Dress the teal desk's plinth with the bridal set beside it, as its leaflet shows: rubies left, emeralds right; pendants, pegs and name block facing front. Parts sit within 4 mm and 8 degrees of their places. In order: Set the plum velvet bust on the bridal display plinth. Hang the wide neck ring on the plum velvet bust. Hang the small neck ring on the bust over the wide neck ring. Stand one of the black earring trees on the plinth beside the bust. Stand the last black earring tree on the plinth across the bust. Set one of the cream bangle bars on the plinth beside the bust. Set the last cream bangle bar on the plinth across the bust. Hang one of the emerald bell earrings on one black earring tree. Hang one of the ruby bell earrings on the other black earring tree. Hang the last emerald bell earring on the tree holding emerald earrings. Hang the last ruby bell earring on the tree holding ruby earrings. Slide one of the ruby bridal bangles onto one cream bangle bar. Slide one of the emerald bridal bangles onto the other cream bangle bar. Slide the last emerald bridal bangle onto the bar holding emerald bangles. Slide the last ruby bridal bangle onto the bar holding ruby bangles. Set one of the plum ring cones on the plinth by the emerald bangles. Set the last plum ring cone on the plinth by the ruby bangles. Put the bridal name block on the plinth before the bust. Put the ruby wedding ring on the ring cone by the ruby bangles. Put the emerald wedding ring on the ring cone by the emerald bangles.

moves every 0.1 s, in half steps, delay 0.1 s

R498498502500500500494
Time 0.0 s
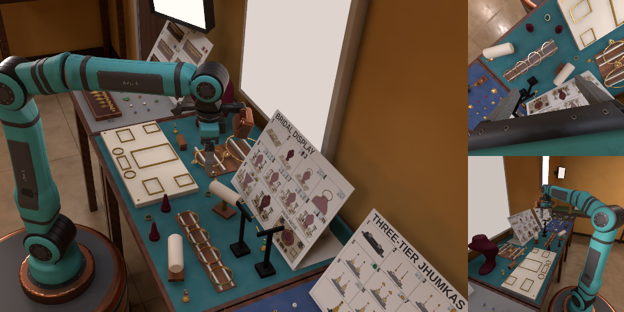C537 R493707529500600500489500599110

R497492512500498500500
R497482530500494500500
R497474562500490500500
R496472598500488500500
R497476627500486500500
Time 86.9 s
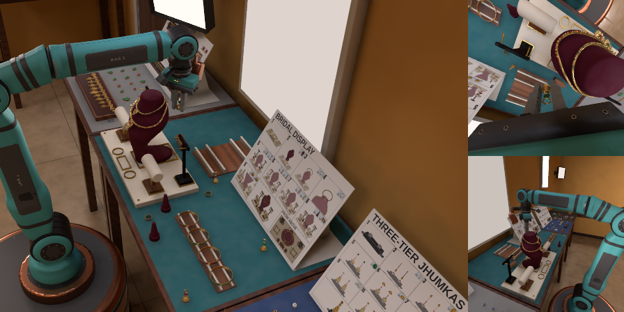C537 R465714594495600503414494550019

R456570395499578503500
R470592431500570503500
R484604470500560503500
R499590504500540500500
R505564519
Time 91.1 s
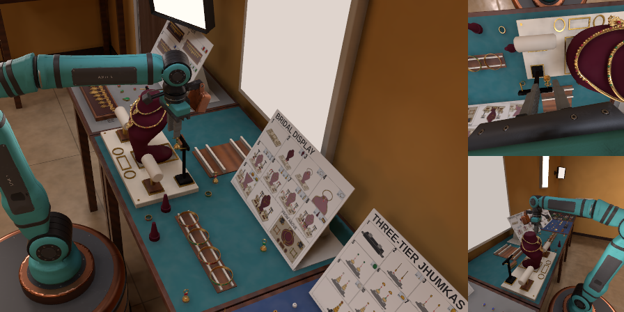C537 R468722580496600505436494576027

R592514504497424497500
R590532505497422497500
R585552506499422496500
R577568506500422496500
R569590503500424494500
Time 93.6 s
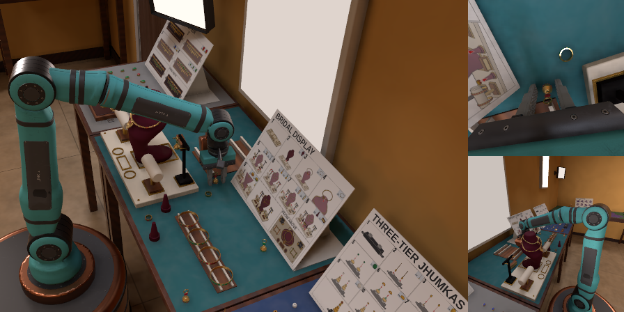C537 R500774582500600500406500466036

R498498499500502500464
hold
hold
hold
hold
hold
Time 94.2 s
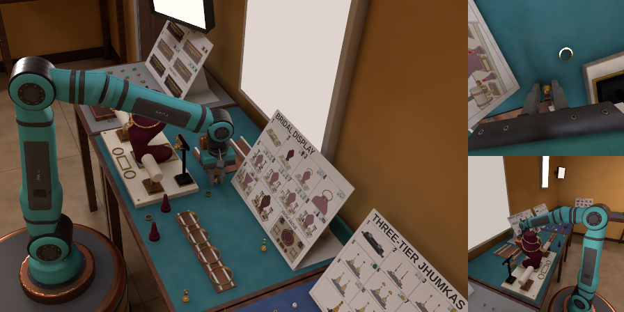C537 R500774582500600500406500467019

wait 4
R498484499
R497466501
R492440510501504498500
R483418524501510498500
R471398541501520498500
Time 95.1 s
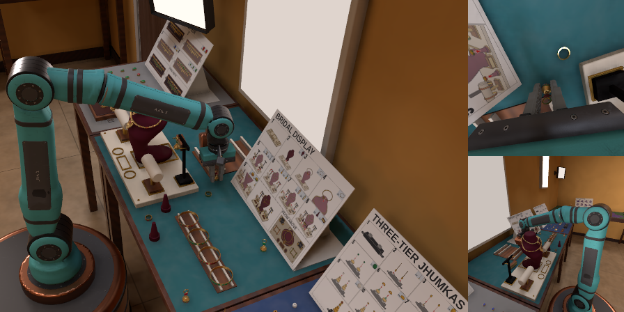C537 R500768583500600500405500468019

R461386555501528498500
R453384567501534498500
R447390575502536499500
R441400585502540500500
R436408589502542500500
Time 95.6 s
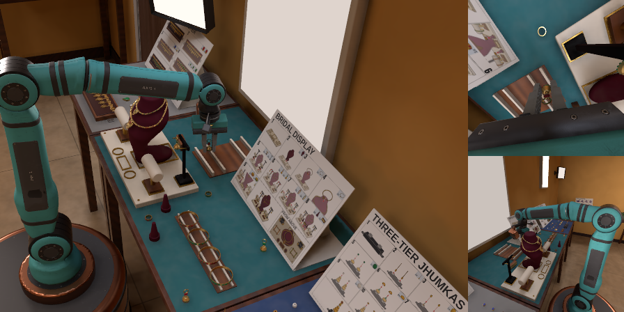C537 R491744597502600500401502490019

R429416593500544498500
R424426596500546498500
R416436598500550498500
R409448599502552498500
R400458596502554498500
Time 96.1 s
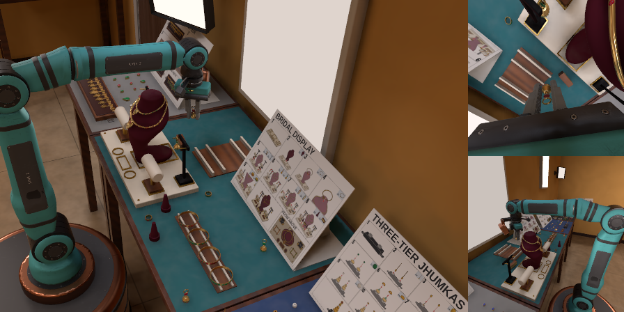C537 R475727618503600498403504525019

R394466591501554498500
R384476583499556498500
R378484573499556498500
R370494559500558500500
R366504544500558500500
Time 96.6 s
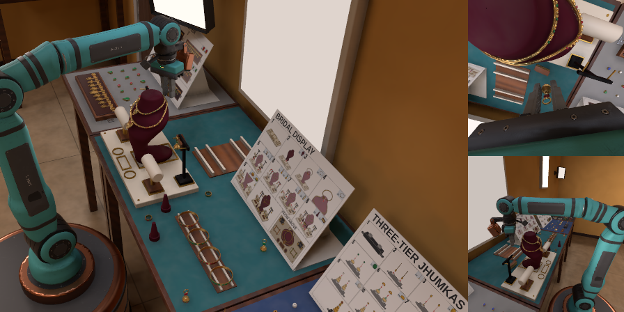C537 R450721637505600495422507563019

R371520523500558500500
R388540505500554500500
R432560492500542500500
R476574489500528500500
R511570493499516502500
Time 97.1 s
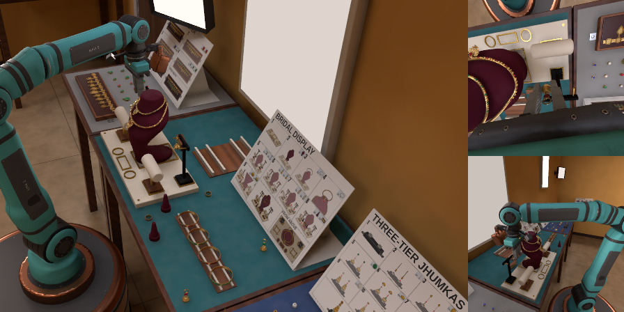C537 R428728640504600493453508588019

R522554496
R516528499500502500500
R507510499
hold
hold
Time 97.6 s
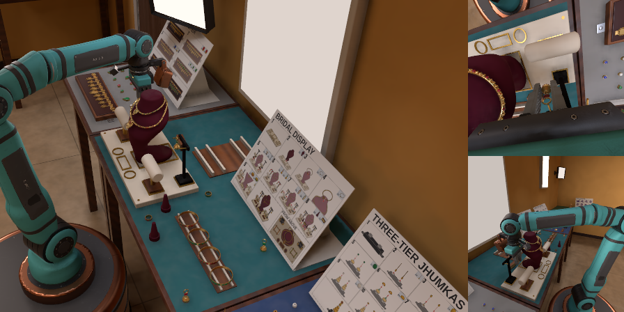C537 R431738640503600493457508590019

R507500503
R516502508
R523504511
R522504509
R517506506
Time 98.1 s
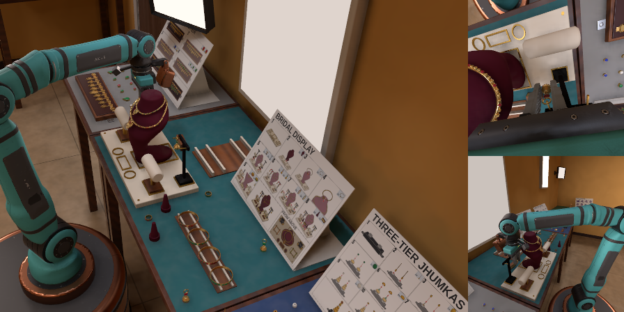C537 R434738641503600493457508590019

R512506503
R505504503
hold
hold
hold
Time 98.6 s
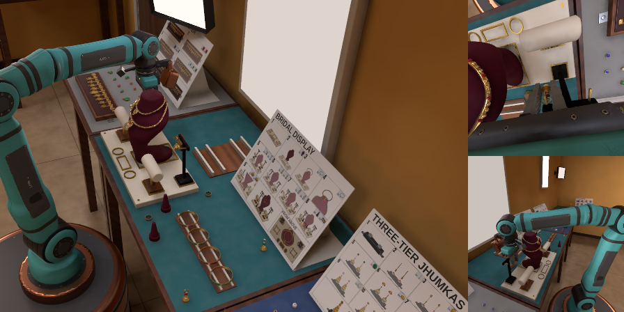C537 R436740642503600493457508590019

R499498497501500498510
R499498497500500500508
hold
R498498499
hold
hold
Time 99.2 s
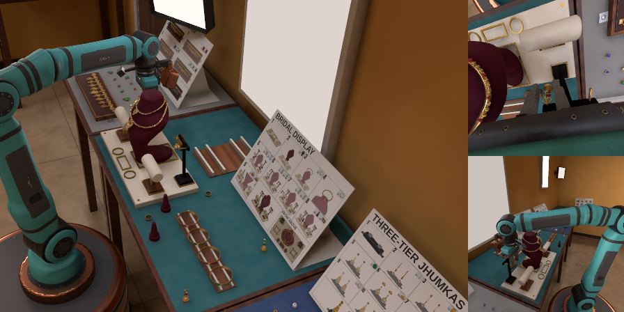C537 R436740642503600493457508590027

R495482497
R488464497
R483436494
R483420494
R508414497
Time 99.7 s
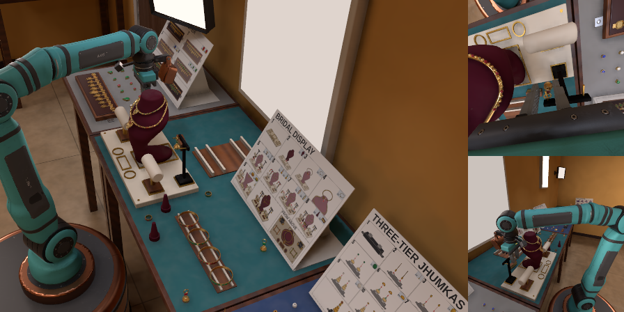C537 R434731642503600493457508590027

R541420498
R581440479500500500500
R608462455
R619488429500508500500
R617508414500518500509
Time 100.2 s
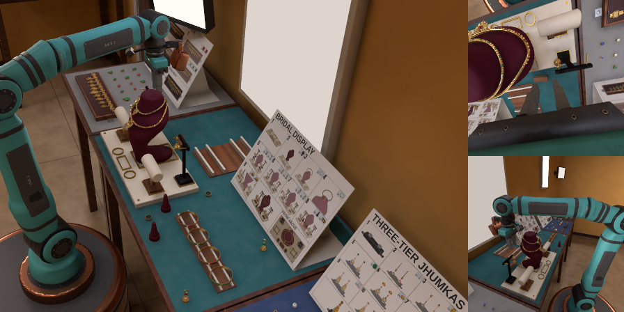C537 R451719636503600493457507590027

R610522404501534498500
R604530397501548498500
R599534394501560498500
R596538390501566498500
R592540389500568498500
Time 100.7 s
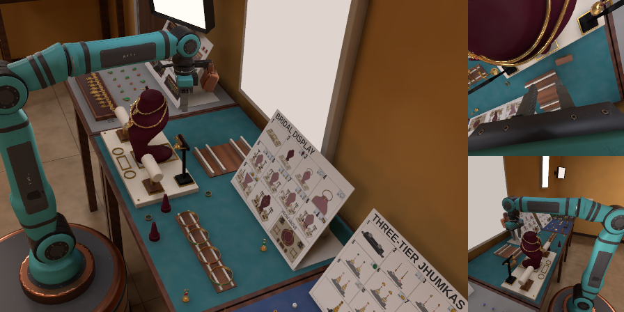C537 R474725614500600495492505600036

R589542387500570498500
R585542384500572498500
R584542382500574498500
R582542381501574498500
R580542381501574497500
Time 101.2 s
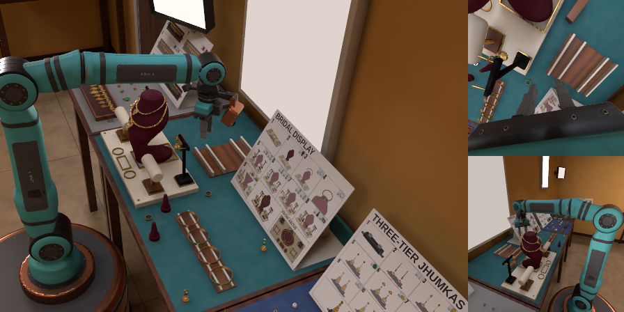C537 R494735589498600497545504589036

R578542380501576497500
R576542379499576498500
R577542376499576498500
R574540375500576497500
R572538374500576497500
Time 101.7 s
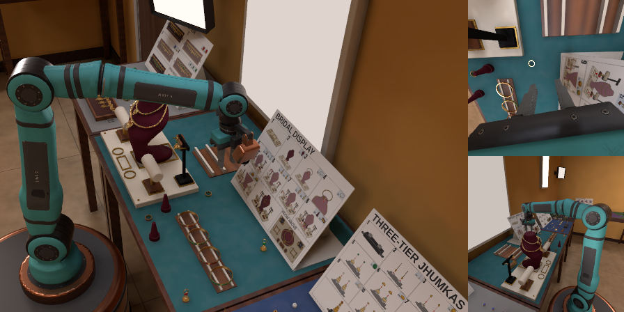C537 R511744563497600499586503550036

R569538374499576497500
R567536372499574497500
R569536370499572498500
R565534368498570498500
R564534368498566498500
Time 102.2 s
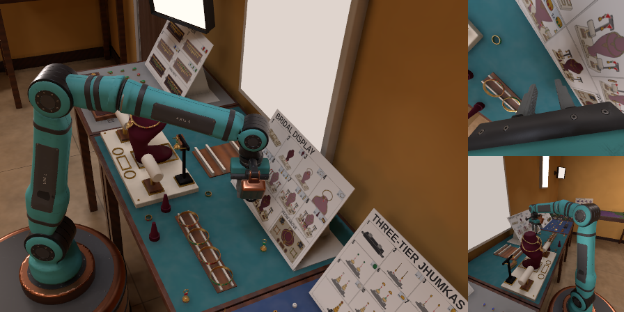C537 R526752535499600501600501497036

R556532374498556498500
R551530384497540496500
R537524410498522498500
R526520437498510499500
R513512467
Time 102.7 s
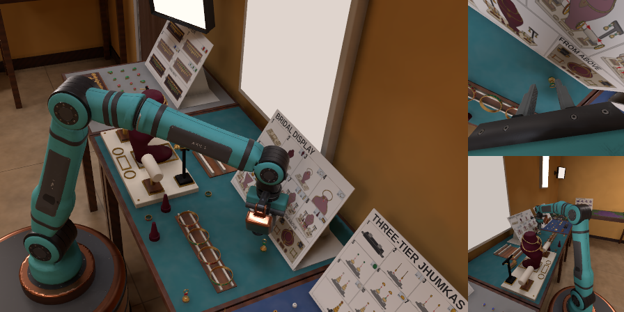C537 R537758511500600501595501469036

hold
hold
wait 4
R497498503
hold
hold
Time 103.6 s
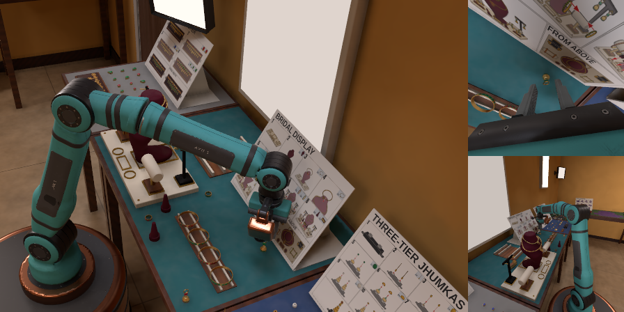C537 R537759510500600500595500468036

R499496503
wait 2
R498516501500498500500
R500538500
R500562500500498500500
R501568502
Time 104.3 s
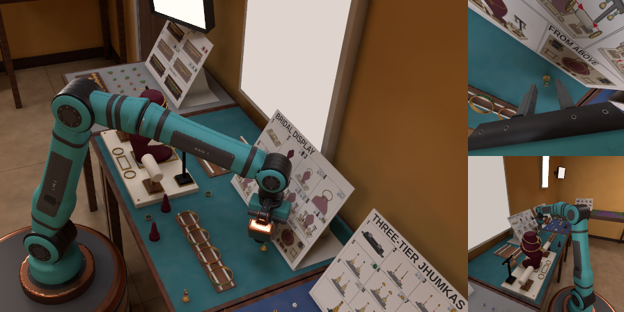C537 R538763510500600500595500469036

R497558503
R497540503
R496520501
hold
hold
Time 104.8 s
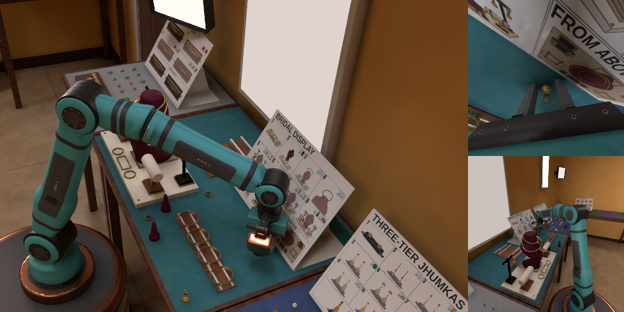C537 R538774510500600500595500470036

R498496501500500500464
hold
hold
hold
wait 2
R499484503
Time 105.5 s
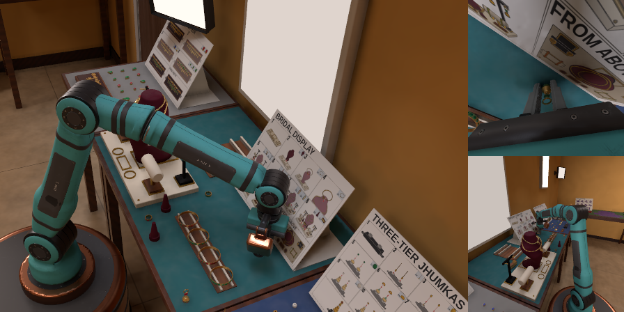C537 R538774510500600500595500470019

R497470503
R493458504500494500500
R483454505500486500500
R462454514500472500500
R436454524500456500500
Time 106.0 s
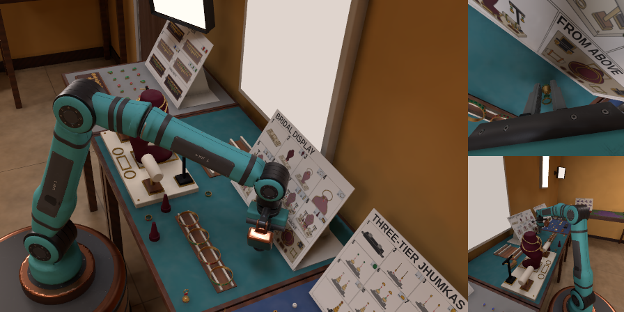C537 R535767511500600500597500477019

R410452538500442498500
R394450546500432498500
R385450550500426500500
R382452551500424502500
R383456550500424502500
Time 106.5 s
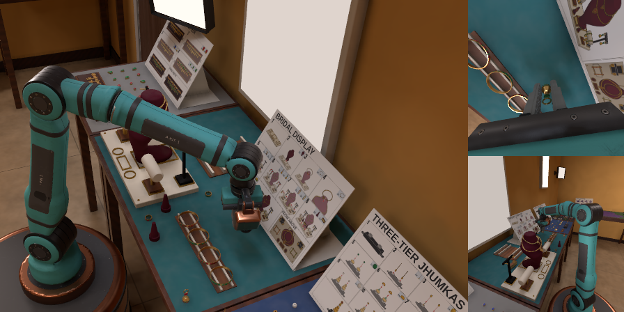C537 R513756520500600500596500527019

R383458552500426500500
R387458553500426500500
R388460557500426500500
R390462557500424500500
R392462559501426501500
